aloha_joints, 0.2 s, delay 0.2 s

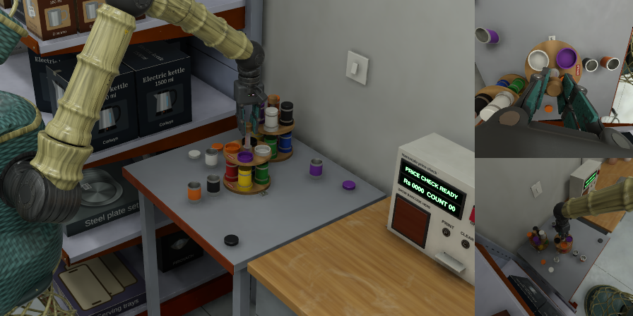R joints 151 0 -2 100 1 -52 118, 751 -236 201, 0 0 -100, -87 50 0, 25. Torso joints 564. Base. Camera -626 -1546 1223, 61 60 -51, 70 -71 1
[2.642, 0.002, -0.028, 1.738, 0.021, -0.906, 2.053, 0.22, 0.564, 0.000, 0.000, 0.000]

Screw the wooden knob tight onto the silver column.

[2.616, -0.186, -0.203, 1.734, 0.320, -0.952, 2.682, 0.00, 0.564, 0.000, 0.000, 0.000]
